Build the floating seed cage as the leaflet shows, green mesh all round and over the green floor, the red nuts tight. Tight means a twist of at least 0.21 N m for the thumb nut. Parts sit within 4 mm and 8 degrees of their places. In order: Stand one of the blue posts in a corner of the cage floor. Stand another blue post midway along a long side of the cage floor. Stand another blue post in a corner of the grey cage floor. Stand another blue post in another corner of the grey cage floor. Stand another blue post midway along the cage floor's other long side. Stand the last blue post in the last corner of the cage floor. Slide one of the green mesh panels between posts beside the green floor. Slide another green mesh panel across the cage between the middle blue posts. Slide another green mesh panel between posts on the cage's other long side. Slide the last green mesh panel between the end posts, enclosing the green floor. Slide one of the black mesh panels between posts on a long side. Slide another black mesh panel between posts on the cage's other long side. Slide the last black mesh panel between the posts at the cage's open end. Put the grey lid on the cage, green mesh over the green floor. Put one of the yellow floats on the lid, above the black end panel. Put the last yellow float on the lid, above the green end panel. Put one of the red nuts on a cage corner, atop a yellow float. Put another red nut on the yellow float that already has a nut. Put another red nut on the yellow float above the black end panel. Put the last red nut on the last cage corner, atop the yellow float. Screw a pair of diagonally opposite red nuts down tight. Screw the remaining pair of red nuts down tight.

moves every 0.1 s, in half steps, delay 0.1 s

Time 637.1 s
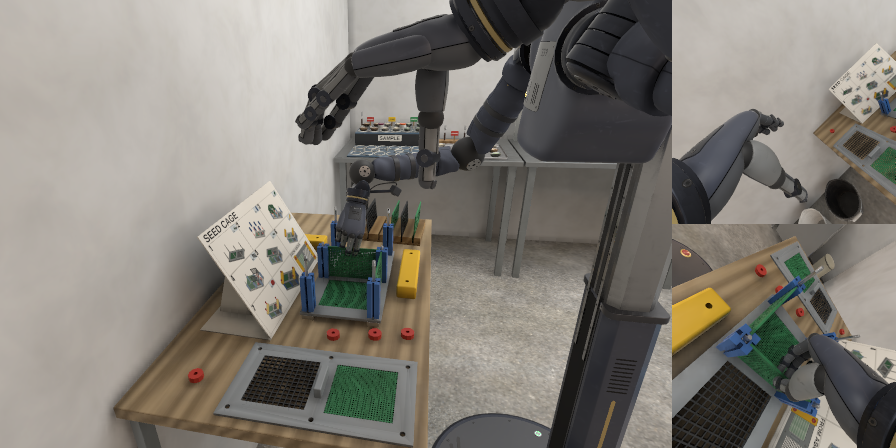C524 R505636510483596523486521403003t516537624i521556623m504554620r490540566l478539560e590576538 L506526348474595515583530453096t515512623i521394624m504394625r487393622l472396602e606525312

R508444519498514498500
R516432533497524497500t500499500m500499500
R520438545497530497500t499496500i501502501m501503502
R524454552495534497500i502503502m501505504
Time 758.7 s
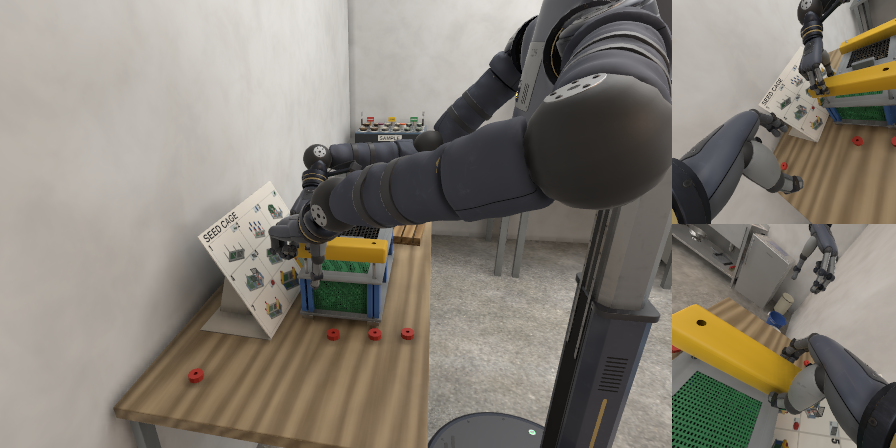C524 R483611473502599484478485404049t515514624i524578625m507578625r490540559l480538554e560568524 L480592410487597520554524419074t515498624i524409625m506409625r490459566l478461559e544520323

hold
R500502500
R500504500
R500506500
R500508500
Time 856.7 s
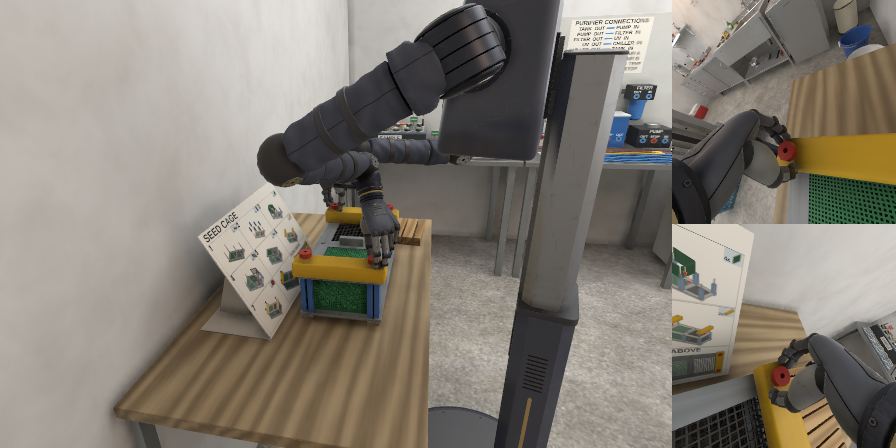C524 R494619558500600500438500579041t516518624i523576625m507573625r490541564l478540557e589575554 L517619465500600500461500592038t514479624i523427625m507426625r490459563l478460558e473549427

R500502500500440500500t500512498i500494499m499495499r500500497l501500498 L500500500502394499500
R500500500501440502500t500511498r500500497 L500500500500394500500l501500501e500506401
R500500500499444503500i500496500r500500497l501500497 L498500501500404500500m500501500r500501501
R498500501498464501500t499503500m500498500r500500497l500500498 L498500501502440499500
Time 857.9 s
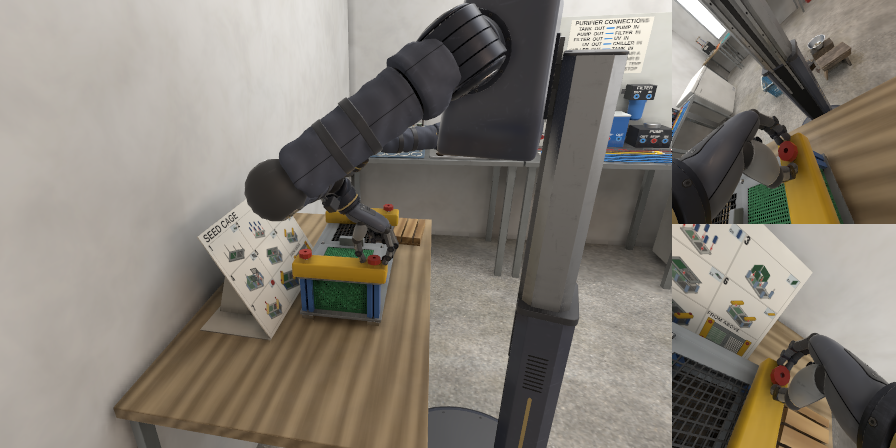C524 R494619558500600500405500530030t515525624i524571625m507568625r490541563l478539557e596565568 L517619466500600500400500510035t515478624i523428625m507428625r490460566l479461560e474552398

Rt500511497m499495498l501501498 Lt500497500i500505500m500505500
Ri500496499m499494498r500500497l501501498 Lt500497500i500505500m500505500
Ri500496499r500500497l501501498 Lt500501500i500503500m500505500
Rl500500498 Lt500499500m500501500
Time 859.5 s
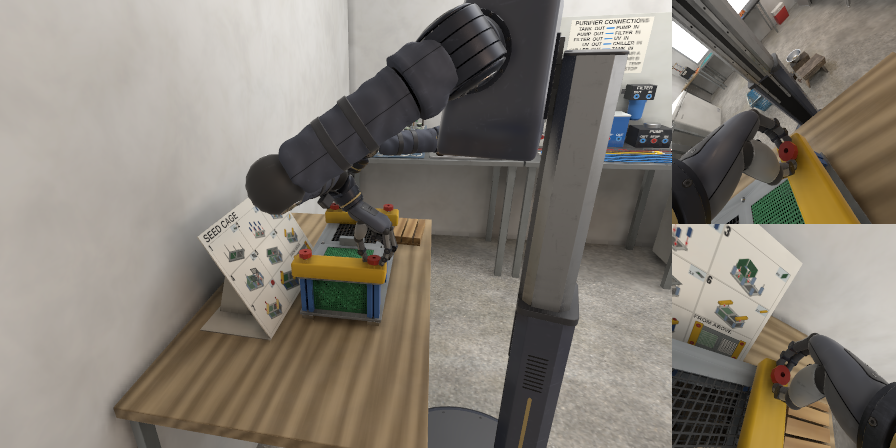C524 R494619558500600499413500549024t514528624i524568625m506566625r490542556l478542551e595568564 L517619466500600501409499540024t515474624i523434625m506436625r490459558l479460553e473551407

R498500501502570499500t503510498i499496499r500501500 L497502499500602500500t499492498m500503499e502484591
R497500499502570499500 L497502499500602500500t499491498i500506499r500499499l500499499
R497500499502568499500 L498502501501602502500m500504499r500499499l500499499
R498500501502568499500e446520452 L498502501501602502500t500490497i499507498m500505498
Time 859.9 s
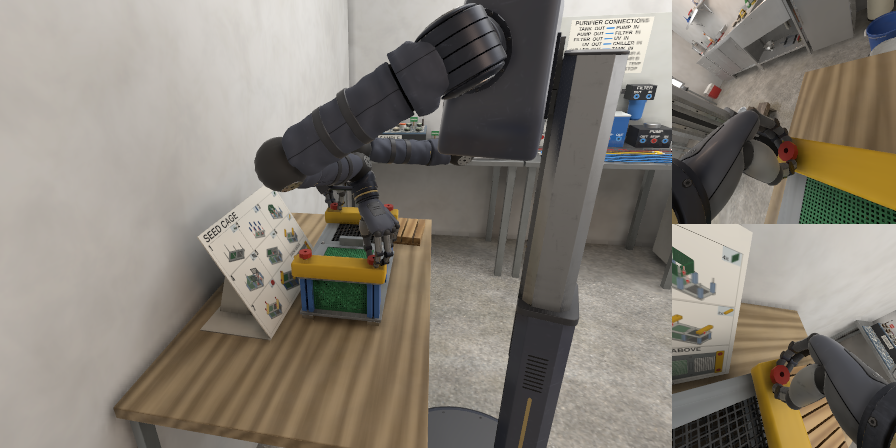C524 R494619558500600499449500586023t514528624i524567625m506565624r490543556l478542551e587577551 L517619465500600500463500593024t515473624i523434625m506436625r490459557l478459552e473549426

R496500502500568500500 L496502502500602500500r500499499
R496500502500568500500 L497502504500602500500
R496500502501568497500 L497502504501602502500
R496500502501564497500t505510498m501498499 L497502504501594502500
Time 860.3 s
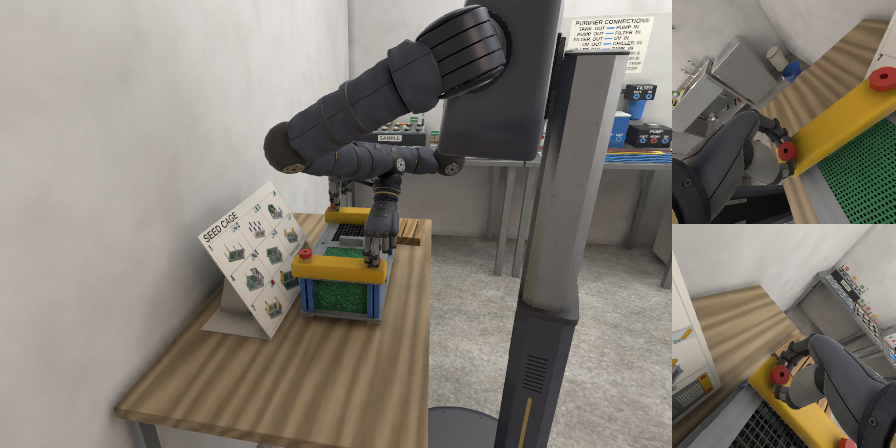C524 R494619557499600499498501600023t513528624i524567625m506564624r490543556l478542551e575581540 L517619465500600500538500592023t515473624i523434625m506436625r490457556l478458551e475544440

R496500502500540500500 L498502505500558500500
L498500505500520500500
hold
L500502504502500499500
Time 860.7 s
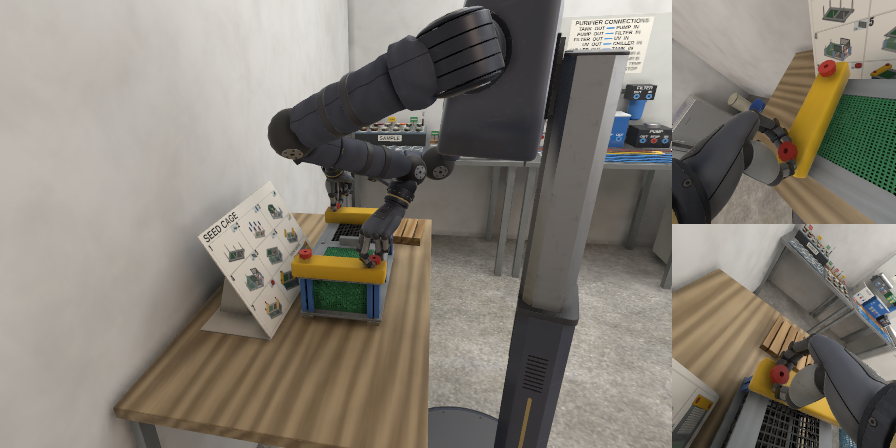C524 R494619557500600500528500596023t513528624i524567625m507565624r490543556l478542551e567581533 L517619465499600499575501566023t515473624i523434625m506436625r490457556l478458551e476540447

hold
L498500501500500500500
Rt506510498i499496499m499497499
hold
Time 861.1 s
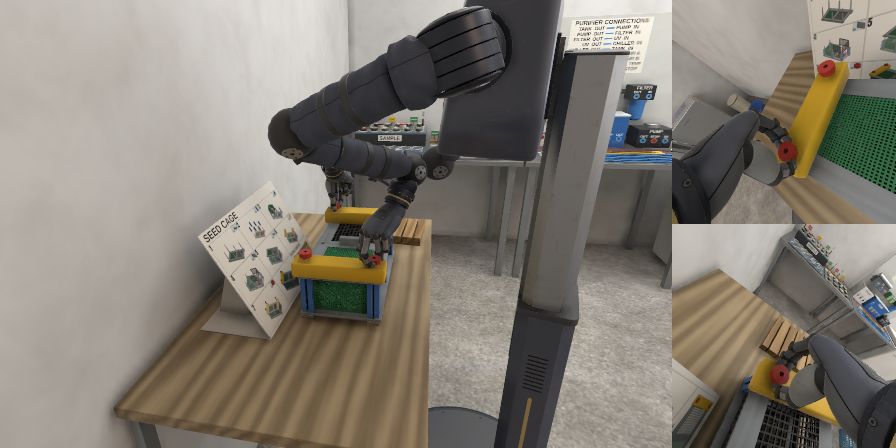C524 R494619557500600500528500596023t513528624i524567625m507565624r490543556l478542551e567581533 L517619465499600499575501566023t515474624i523434625m506436625r490457556l478458551e476540447

hold
L498500501500500500500
Rt507510497 Lt499489498
hold
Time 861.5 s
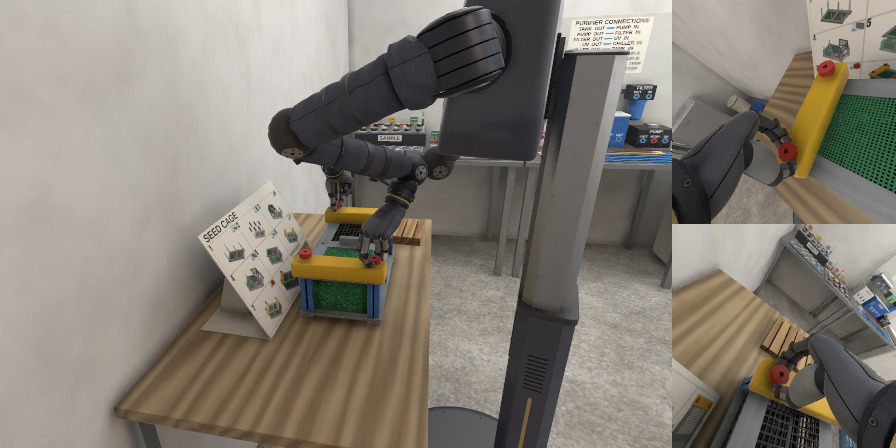C524 R494619557500600500528500596023t513528624i523567625m506565624r490543556l478542551e567581533 L517619465499600499576502565023t515474624i523434625m506437625r490457556l478458551e476540447

hold
Rt507510498 Lt498490498i500506499m500503499
R497500504500496500500t503505500i500498500m500499500 L499502503502494499500t499495499i500503500m500502500
R497500504500492500500t499500500i500501500m500501500 L498502505504490498500t500501500i499500500m500500499
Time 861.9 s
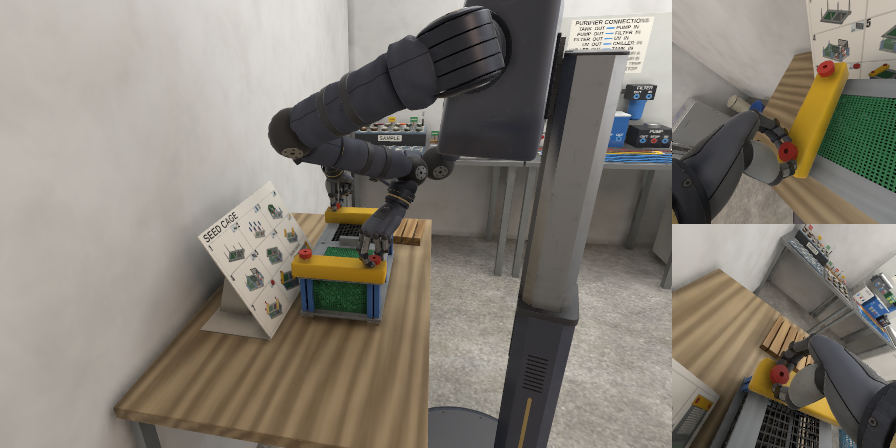C524 R494619557500600500528500596023t514528624i523567625m506565624r490543556l478542551e567581533 L517619465499600499576501565023t515474624i523434625m506436625r490457556l478458551e476540447

R496500505500490500500t500499500i500502500m500502500 L498502505502488499500t501502500i500498500m500499500
R497502504500482500500t500497500i500503500m500503500 L500502504502482499500t501503500i500497500m500497500
R497502504500448500500t501497500i500504500m500504500 L500502504502448499500t501504500i500496500m500496500
R499502503500414500500i500501500 L502502504502412499500i500496500
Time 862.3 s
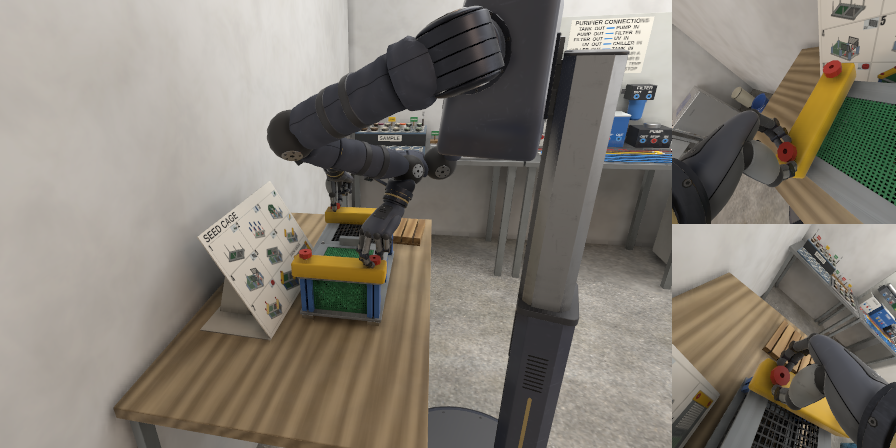C524 R494619558500600500515500599029t513525624i523570625m506567624r490543556l478542551e569581535 L517619465499600500566500575029t515477624i523432625m506433625r490457556l478458551e476540446

R502502499500396500500e586484579 L503502501501398497500t500501500i500496500m500498500
R504502498500392500500t499499499 L502502499501396497500i500496500
R502502499500392500500 L502502499502394499500
R502502499500392500500 L502502499500394500500m500500499
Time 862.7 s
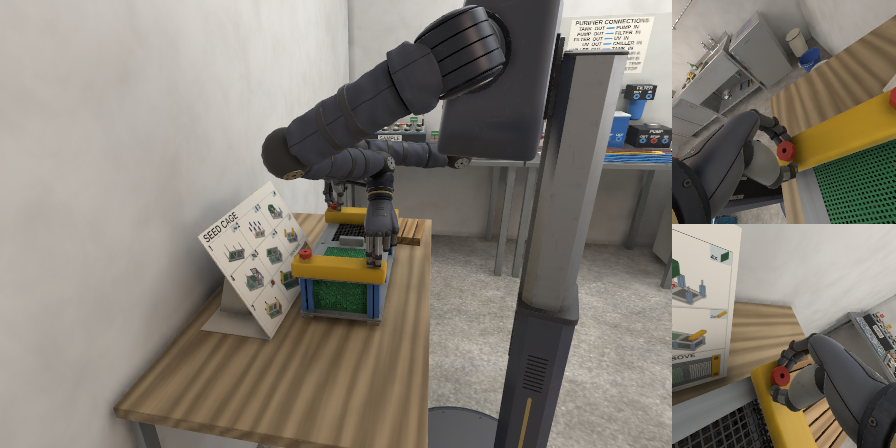C524 R494619558500600500442500582032t515523624i523570625m506570624r490543556l478542551e586578550 L517619466499600500498500600034t515478624i523428625m506430625r490457556l478458551e474547435

R502500499498392501500e549428590 L500502500501396497500
R501500497498394501500 L500502500502398499500
R500502500498400501500 L499502498502404499500
R500502500498408501500 L501500497502412499500m500501501
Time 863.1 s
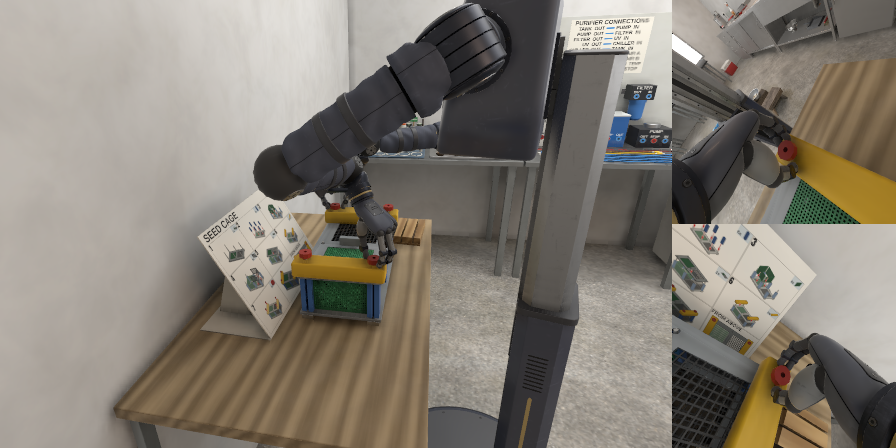C524 R494619557500600501401500516032t514522623i523570625m506570624r490543556l478542551e596564568 L517619466499600500428500570035t515478624i523428625m506430624r490457556l478458551e473551419

R501500502497416499500 L499500498502418499500i499500500e502504422
R501500502499422498500 L500502500502422499500i500501500
R501502502500424500500 L500502500502426499500
R501502502498418501500 L500502500502422499500
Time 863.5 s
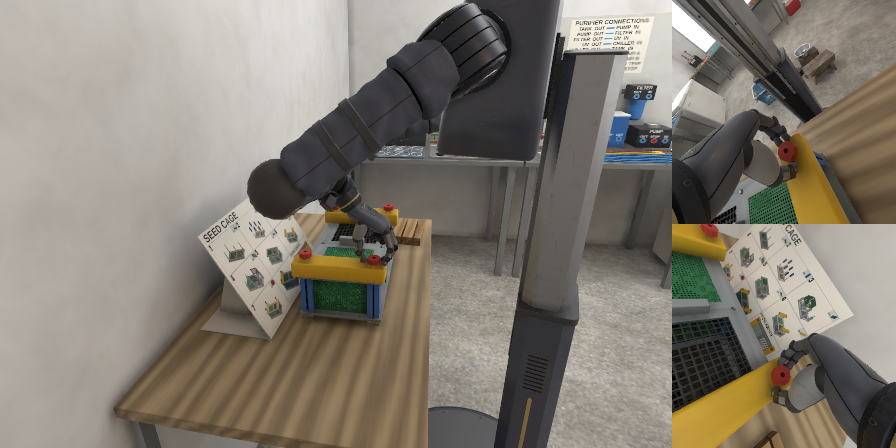C524 R494619558501600501410501456033t514522623i523570625m506570624r490543556l478542551e591552578 L517619466500600500401500515034t515478624i523428625m506431625r490457556l478458551e474553402

R500500500498412501500 L500502500502416499500
R499500498500406500500 L499502498500410500500
R499500498500398500500i500499500 L499502498501402502500t501500500
R499500498500394500500m500501500 L499502498503400501500
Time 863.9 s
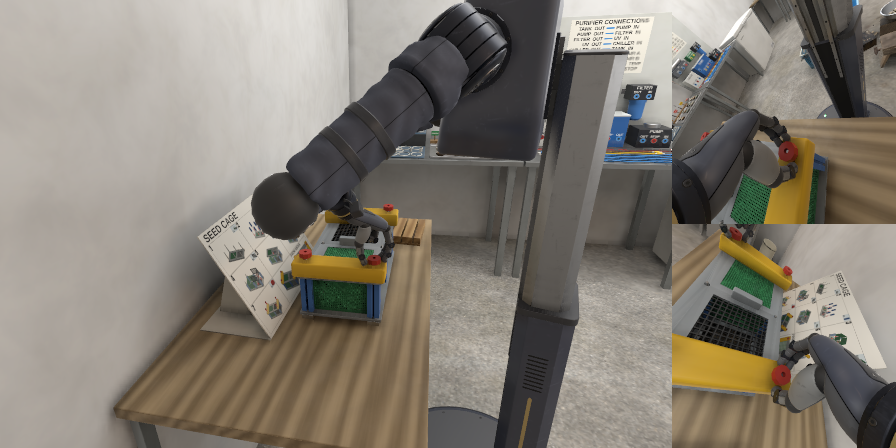C524 R494619558500600500458500409033t514522623i523570625m506570624r490543556l478542551e579552577 L517619466500600499412499452033t515478624i523429625m506431625r490457556l478458551e478553384

R500500500500396500500t500500501i500501500r500499501l500499501 L502502499503400501500m500499500
R498500501502414499500i500501500m500501500r500499502e414480473 L502500499502416499500
R499500503502454499500i500501500m500501500r500499504l500499502 L501500502502456499500
R501500502502486499500t500499500i500501500 L501500502501488502500
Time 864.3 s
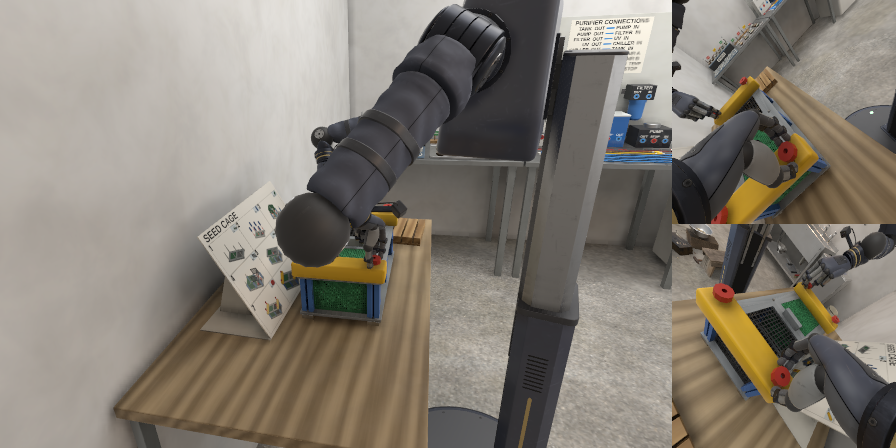C524 R494619557500600500525500403033t514522624i523571625m506571624r490542558l478541552e559549571 L517619465501600500460500408034t515478624i523429625m506431625r490457556l478458551e489555368

Rt501499500m500501501r500499504l500500503 Lm500498500r500501502l500501501
Ri500502501m500501501r500499505l500500503 Lt500501500i500499500m500497500r500503503
Rl500500503 Ll500501501
Lr500500502l500500501
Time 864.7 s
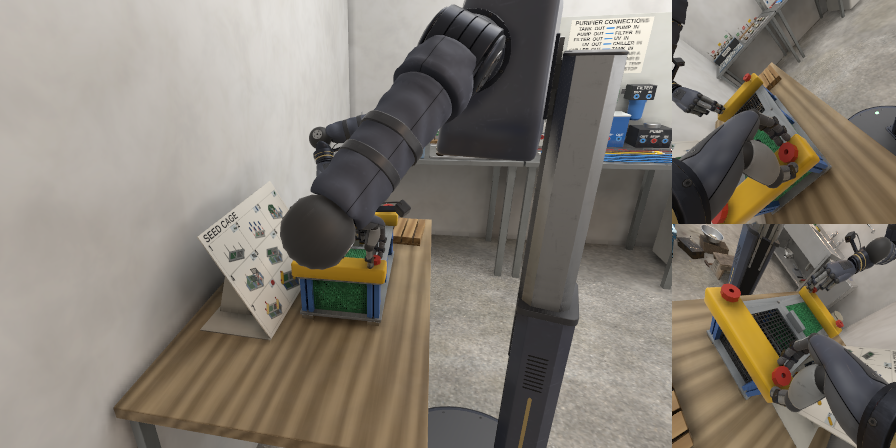C524 R494619558500600500527500404036t515521624i523572625m506572625r490541564l478540556e557549570 L517619466500600500462500408035t515479624i523428625m506428625r490460558l478459552e490556367

Rr500500501l501500501 Lr500500502l501500502
Rl501500501
R499502503 Lr500500502
Rl500499501 Lr500500502l500500502
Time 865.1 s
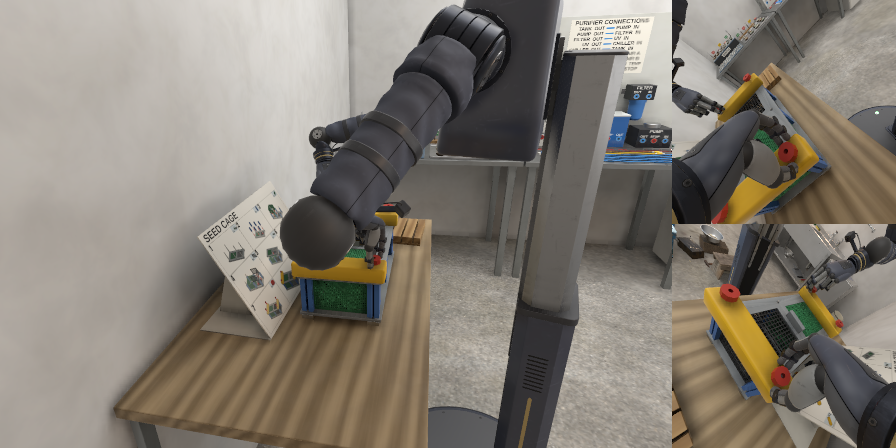C524 R494619557500600500527500404036t515521624i523573626m506572625r490541565l479540557e557548570 L517619465500600500462500408036t515479624i523428625m506427625r490460560l478459554e490556367

hold
Lr500500502
Ri501499499l501499501 Ll500500501
R500502500t500502500i500496499m500497500r500500501 Lt500499500i501501500m501502500r500500504l501502504
Rt500504500i500495500m500495500 Lt500496500i501504500m501504500
R500502500t500504500m500495500 Lm500504500
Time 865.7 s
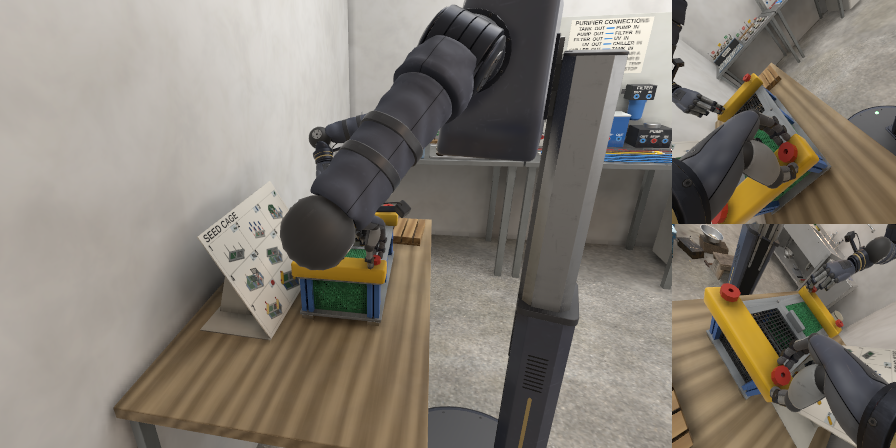C524 R494619558500600500527500404035t515522624i524572625m506572625r490541565l479539559e557548570 L517619465500600500462500408036t515479624i523428625m506428625r490460564l478460557e490556367

Rt500504500i500496500m500495500 Li500504500m500504500l500500501
Rt500504500i500495500m500495500 Lt500497500i500504500m500504500
Rt500499500i500495500m500498500 Li500504500m500504500
Rt500503500i500499500 Lt499500500i500504500m500505500
